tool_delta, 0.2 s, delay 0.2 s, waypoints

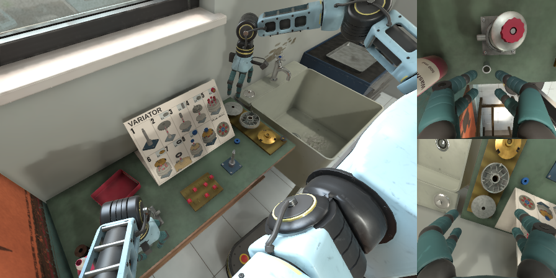R 129 513 687, 1 100 -1, -48 0 -88, 94, tips 19 -55 131, 19 55 131, -19 55 131, -19 -55 131. L -155 623 134, 0 100 0, 80 0 60, 29, tips 19 22 131, 19 -23 131, -19 -23 131, -19 23 131. Base. Camera 684, 1 78 63, 100 -1 0

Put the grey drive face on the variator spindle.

R483491590500498490501t500500500i500500500m500500500r500500500 L501501499500500500501t500500499i500500499m500500499r500500499 B500500500
